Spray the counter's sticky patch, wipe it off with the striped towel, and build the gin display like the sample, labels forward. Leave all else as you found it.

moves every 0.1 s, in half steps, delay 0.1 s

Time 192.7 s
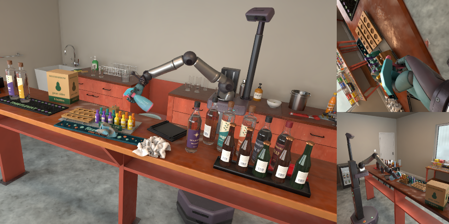C521 R443632647477514404462590522017t518535621i520569624m505565622r488570622l473576608e543559664

B500510500
Rm501497499 B500509500
Ri500493498 B499507500
B499505500
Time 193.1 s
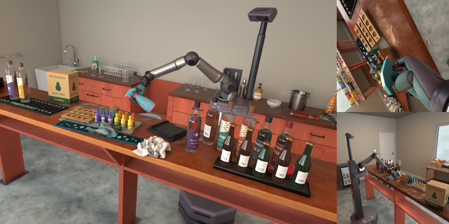C521 R447632646477514404462590522017t518535621i520569624m505565622r488570622l473576608e547559663

B500504500
hold
hold
Rm499498500
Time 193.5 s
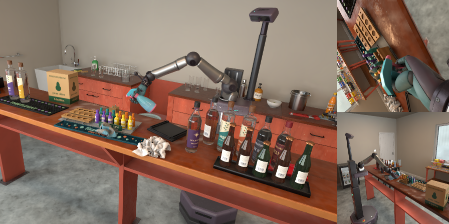C521 R448632645477514404462590522016t518535621i521567623m506564622r488570622l473576608e548559662

Ri500495500l500500501
hold
hold
R504498501500500500500l500499500
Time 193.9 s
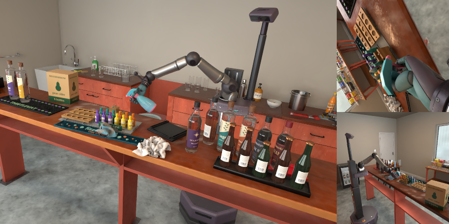C521 R448632645477514404462590522017t518535621i521569624m505565622r488570622l473576609e548559662

Rm500498499
R506496499502498501500
R515486489506490505500
R529476477513478509500t502508498
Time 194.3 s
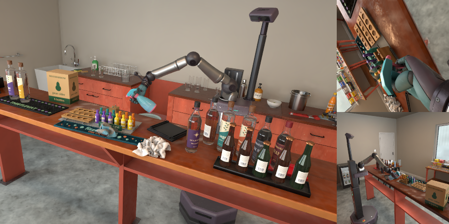C521 R449632645477514404460589522017t518535621i521569624m505565622r488570622l473576609e548559662

R550462460521462515500i499494498
R566452447529450521500
R577442440532440524500t501508497m499498499l500499499
R581440438534436528500
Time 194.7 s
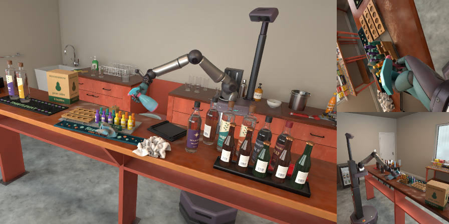C521 R457627638495524403447582523016t518535621i520568623m505565622r488570622l473576609e553552658

R582440439534434528500
R584442440533434529500l500501500
R583442442531432528500t502507498i500495500e553458465
R583444442531432528500m500498500
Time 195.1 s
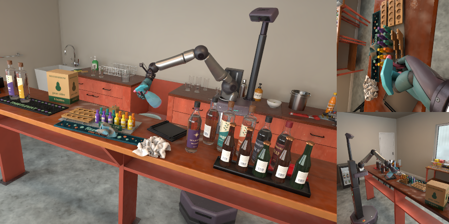C521 R471618628524543413428568514016t518535621i520568623m504565621r488570622l473575608e562544653

R581444443529432529500
R581444443529432529500m501498500
R582444446527432530500
R583446444527430530500t500508498
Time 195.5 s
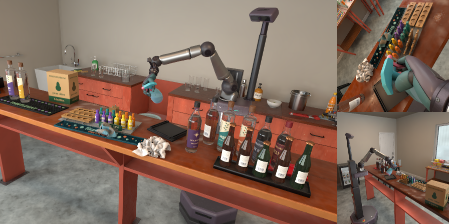C521 R485610619545562435416554493017t519535621i521569624m505565622r488570622l473576608e571537649

R582448446526430529500
R582448446526430529500
R582448449524430528500t499509498m500497499
R584448450524428528500
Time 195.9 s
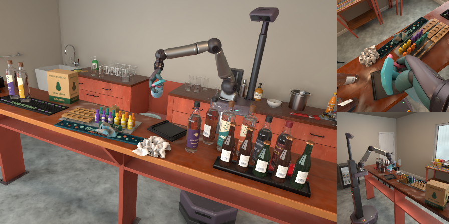C521 R498603611553577465416542466018t519534621i521569624m505565622r488570622l473576608e581532647

R586450451524428528500t498510497
R586450451521428528500i500493498m500497498
R587452452521428528500
R586452454521428528500t498510497
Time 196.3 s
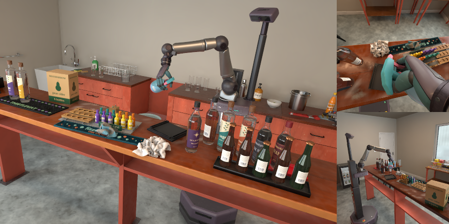C521 R512596604548588496430536439017t519534621i521568623m505565621r488570622l473576608e591527647

R585452456521428528500
R586454457520428527500t497510497i499494500e556482501
R587454460520428527500m499497500
R588456461520426527500i499494500
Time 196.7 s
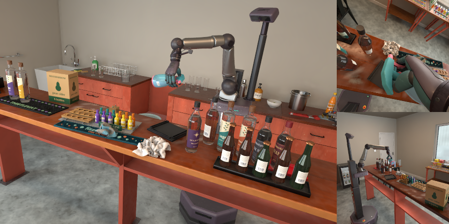C521 R525589598530593523454535418017t519535621i520568623m505565621r488570622l473576608e600524648

R587456462518426526500
R589456464519426524500t497510497
R588456465519428524500
R589456466518428526500i501493498m501498499
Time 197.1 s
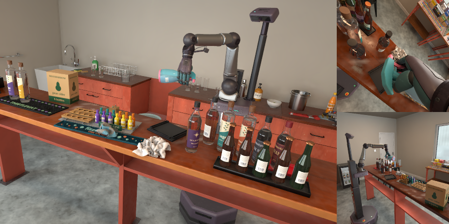C521 R538582592504592540486540409017t518535621i520569624m504564622r488570622l473576608e608521650

R590458469518426526500
R590458472517426525500
R589458474517426525500m500498500
R588458475517428525500
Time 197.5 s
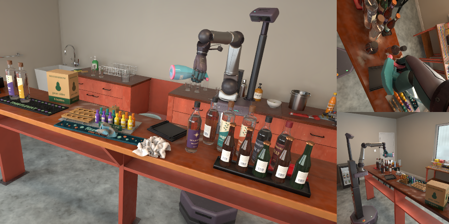C521 R551575586473586544518549415016t517535621i521567623m505565621r488570622l473576608e614519655

R588460478517428525500
R588460478518428526500i499495499
R590460479518426526500t499510496
R589460481518426526500
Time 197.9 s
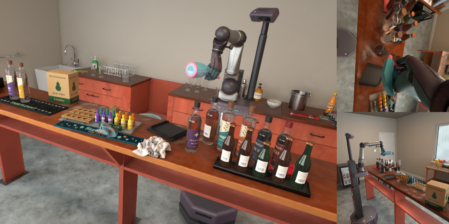C521 R565568582445576536542562433016t517535621i521568623m505565622r488570622l473576608e618518659

R587462482517428525500
R586462484517428525500t500509497
R588464485518428526500
R588466485521430528500t500509498i500495500
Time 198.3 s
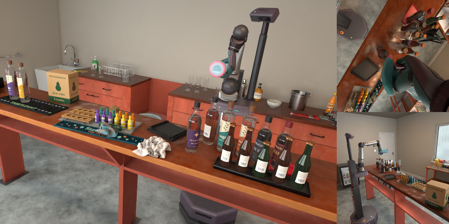C521 R578562578424563515554575462015t517536620i520568623m505565622r488570622l473576608e620518663

R588472485521430528500m500497499
R587476487523432529500t500508498
R587482490526434529500
R587490490529436531500t501508497
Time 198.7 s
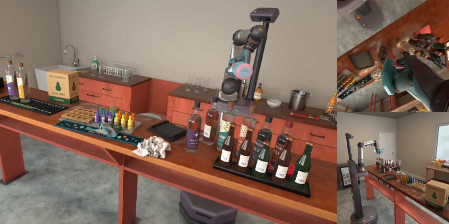C521 R592557574414549490550586494016t516536621i521569624m505565622r488570622l473576608e622517664

R585502488532438534500
R583514489534440535500i499494498
R577532490537446537500t502507498
R572548491543450539500
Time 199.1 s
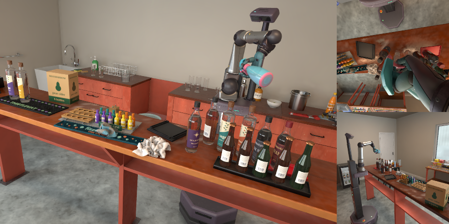C521 R607557570413536467529592526015t516536620i521568623m505565622r488570622l473576608e624518661

R565568493546456542500
R556588494551462542500t502507498m499498499
R548608496552470543500
R540624497554478547500t503507498
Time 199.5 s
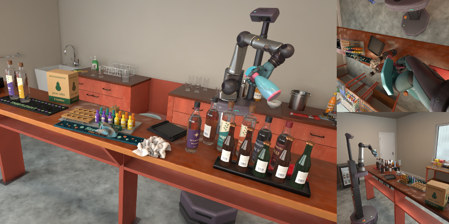C521 R618569568415526454497584555015t517536621i520568623m505564621r488570622l473576608e628520651

R534638498555482550500i500495500e562548392
R531646498554486552500m500498500
R527652500554488552500t502507498i500495500
R523654502553488553500e586598382
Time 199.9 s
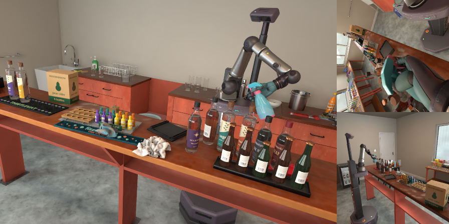C521 R624591567414516452469557576016t518535621i520569624m504565621r488570622l473576608e639530632

R520656503551488552500t502507498m501498500e612612401
R519648504545488550500i500494499e634620430
R515622506536488542500e626610456
R510586507525490531500e597586477
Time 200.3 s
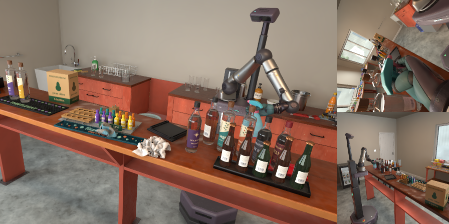C521 R627616566414504449451522584018t518534621i520569624m505565622r488570622l473576608e658548618

R501546506515494516500i500493499m500497499e554552490
R498520503t501508498i500493498
hold
hold
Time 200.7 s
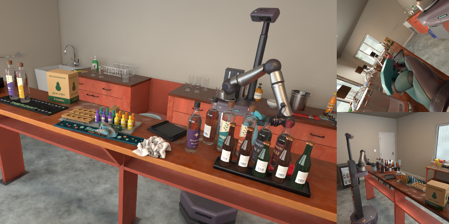C521 R628625566416499446446508584018t519534621i521568623m505565622r488570622l473576608e665555617

Rt501509498
hold
R498502503498500499500t500510498
R498512503496502499500
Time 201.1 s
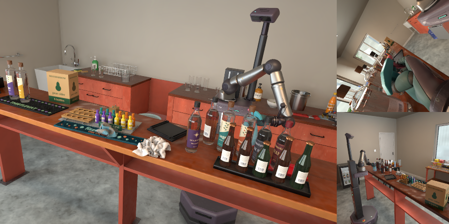C521 R628625566416500446446508584018t519534621i521568623m505565622r488570622l473576608e665555617

R498518503t500510497i500495500
R497522500494502498500m499497499
R497518500t501510497
R498516503
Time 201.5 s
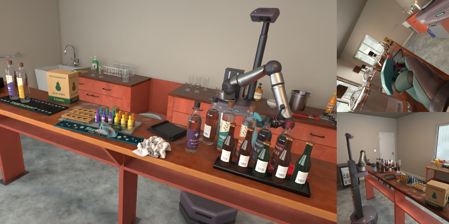C521 R628628566415498447447511584017t518535621i521569624m505565622r488570622l473576608e666558615

R498510503i500493499
R499510504
hold
Rm501498499
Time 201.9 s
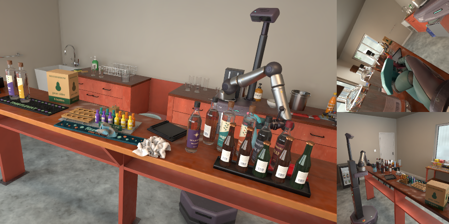C521 R628630566415498447447511584017t518535621i521569624m504564621r488570622l473576608e666559614

hold
Ri500493498
hold
Rm500499500
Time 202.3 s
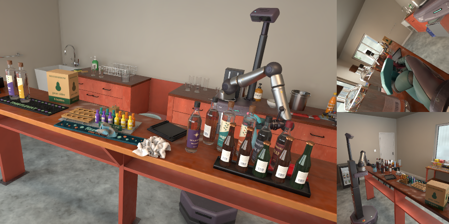C521 R628630566415498447447512584016t519535621i521568623m505564621r488570622l473576608e666559614

Rt499497500i500503501m500508502r500509500l500507500
R498500503502500501500t498484503i500515503m499519504r500514500l500510501
R499502504503500502500t497478503i500518503m499520504r500514500
R501504506508500503500t497478502i499518501m498519502r500508500l500503501
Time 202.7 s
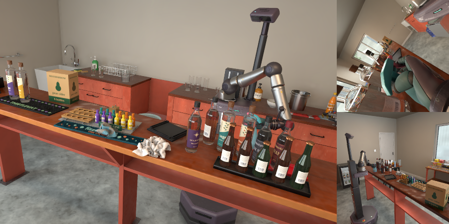C521 R628630566415499447447511584037t517525623i521577625m505577624r488580622l473584609e666559614

R503506510509500504500t498483500i500508500m499508501l499502500
R505504511511500505500i500499500m500501500
R503504512511500505500t499499500i500496500m500496500
R502504511509500504500l500501500e513510502
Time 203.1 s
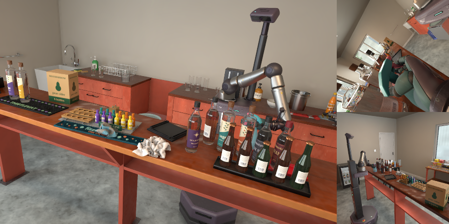C521 R629631567415499447447505585067t515506624i521587626m504588626r487585622l472587609e667560614

R501504508508500503500t500503501e515508506
Re515506506
Rt500501500
hold
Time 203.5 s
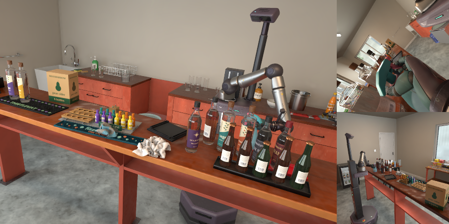C521 R629632568415500447447501585063t515508625i521585626m504586626r487585622l472588609e669561615

hold
hold
hold
hold
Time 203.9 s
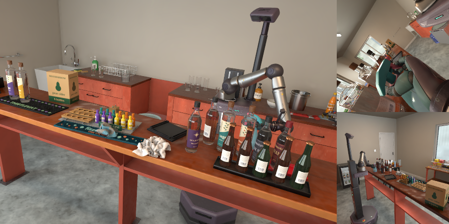C521 R629632568415500447447501585062t515508624i521585626m504586626r487585622l472588609e669561615

R496498505t499501500
R495500506
hold
hold
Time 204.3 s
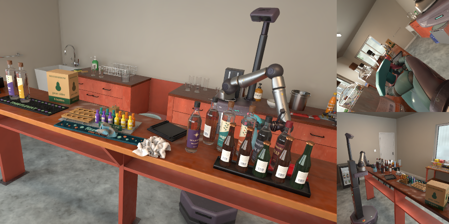C521 R629632568415500447447501585062t515508624i521585626m504586626r487585622l472588609e669561615

hold
hold
Rt500487500i500512500m500512500r500513500l500509497
R502498507502498501500t500477498i500519499m500520500r500520500l500513495
